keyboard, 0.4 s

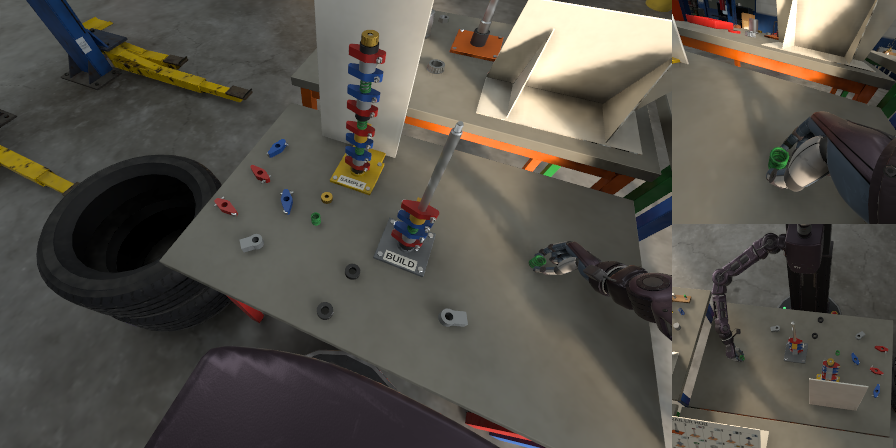R 462 595 264, -46 87 20, 41 0 91, 14, tips 12 19 105, 12 55 105, 5 37 62, -8 34 56, -18 33 50. Base. Head 24 59. Camera 1334, 0 85 52, 100 0 0

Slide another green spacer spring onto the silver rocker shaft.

> x14 thumb 1 6 -1 index 1 -4 -1
